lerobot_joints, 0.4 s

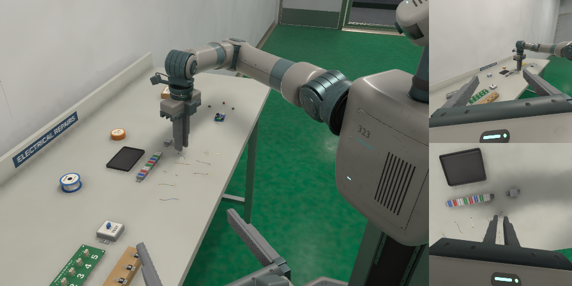R joints -17 86 30 131 92 -103 -78, 376 -496 41, 2 -4 -100, -89 -45 0, 16. L joints 56 34 -28 105 -61 65 -33, 583 48 259, -3 -99 -10, -100 3 5, 128. Torso joints 593. Camera 726 395 657, -39 -75 -54, -89 46 0
{"right_j1.pos": -17.4, "right_j2.pos": 86.0, "right_j3.pos": 30.3, "right_j4.pos": 130.7, "right_j5.pos": 92.5, "right_j6.pos": -102.7, "right_j7.pos": -78.1, "right_grip.pos": 13, "left_j1.pos": 55.8, "left_j2.pos": 33.8, "left_j3.pos": -27.7, "left_j4.pos": 104.8, "left_j5.pos": -61.5, "left_j6.pos": 64.7, "left_j7.pos": -32.9, "left_grip.pos": 100, "t1.pos": 592.6}

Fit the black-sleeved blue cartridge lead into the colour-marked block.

{"right_j1.pos": -18.4, "right_j2.pos": 85.7, "right_j3.pos": 28.3, "right_j4.pos": 129.2, "right_j5.pos": 92.5, "right_j6.pos": -100.0, "right_j7.pos": -72.3, "right_grip.pos": 13, "left_j1.pos": 55.8, "left_j2.pos": 33.8, "left_j3.pos": -27.7, "left_j4.pos": 104.8, "left_j5.pos": -61.4, "left_j6.pos": 64.7, "left_j7.pos": -32.9, "left_grip.pos": 100, "t1.pos": 592.6}
